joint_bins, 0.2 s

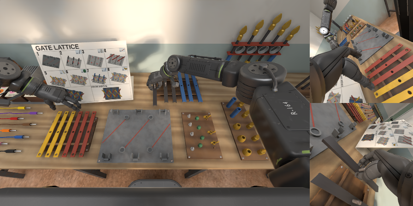R joints 81 17 -105 63 118 -40 -64, 598 1 65, 18 -1 -98, 0 100 -1, 15, tips 13 26 104, 20 54 105, 6 54 105, -8 33 51, -18 33 46. L joints 101 81 -115 98 128 -68 -86, 414 361 148, 0 0 -100, 0 100 0, 81, tips 13 11 103, 20 -89 104, 5 -90 105, -8 -33 56, -18 -33 50. Torso joints 739. Base. Head 0 55. Camera 127 1 598, 57 0 -82, 0 -100 0

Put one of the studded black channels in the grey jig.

145 133 103 172 105 156 175 3 128 128 128 128 128 128 128 128 128 128 128 128 128 128 127 128 128 128 128 128 128 128 255 128 128 128 128 128 128 128 128 128 128 128 128 128 128 128 127 128 128 128 128 128
